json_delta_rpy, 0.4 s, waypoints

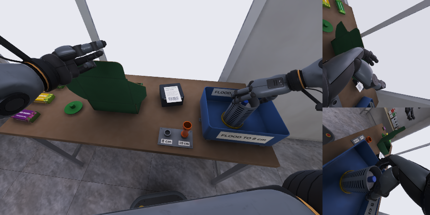R 426 -401 182, 36 -8 -93, 22 98 0, 90, tips 17 -6 123, 28 100 124, 6 101 125, -14 43 56. L 489 118 397, 54 -84 4, -73 -44 51, 64, tips 17 -5 124, 27 -85 125, 6 -86 125, -13 -40 67. Base. Camera 125 -10 570, 62 -8 -78, -13 -99 0

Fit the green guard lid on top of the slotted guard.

{"right": {"position": {"x": 6.2, "y": -42.8, "z": 56.5}, "rotation": {"roll": -0.8, "pitch": 1.4, "yaw": -3.7}, "grip": 1.00, "thumb": {"thumb_x": 0.4, "thumb_y": -7.3, "thumb_z": -1.0}, "index": {"index_x": 0.2, "index_y": 5.8, "index_z": -1.0}, "middle": {"middle_x": 0.0, "middle_y": 6.9, "middle_z": 0.0}, "ring": {"ring_x": 0.2, "ring_y": -1.9, "ring_z": 8.1}}, "left": {"position": {"x": -8.5, "y": 54.9, "z": -18.1}, "rotation": {"roll": -7.3, "pitch": 32.5, "yaw": 1.4}, "grip": 0.58, "thumb": {"thumb_x": 0.1, "thumb_y": -4.3, "thumb_z": 0.0}, "index": {"index_x": -0.1, "index_y": 2.4, "index_z": 0.0}, "middle": {"middle_x": 0.0, "middle_y": 3.3, "middle_z": 0.0}, "ring": {"ring_x": 0.1, "ring_y": 0.1, "ring_z": -0.3}}, "base": {"forward": 0.1, "left": 0.0, "turn_left": 0.0}}
